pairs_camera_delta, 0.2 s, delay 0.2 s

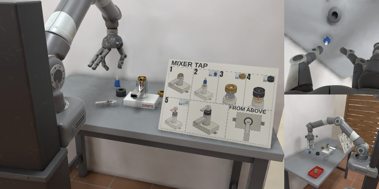R -161 -161 1423, -1 93 37, -86 18 -48, 54, tips 0 -40 176, 30 125 157, 0 38 178, -30 125 157. Camera 528, 1 -93 -38

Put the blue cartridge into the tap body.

position x=+17 y=+25 z=+25 rotation rx=+0.6 ry=-0.4 rz=-0.2 grip=+1 thumb thumb_x=+0 thumb_y=+0 thumb_z=+0 index index_x=+0 index_y=+0 index_z=+0 middle middle_x=+0 middle_y=+0 middle_z=+0 ring ring_x=+0 ring_y=+0 ring_z=+0
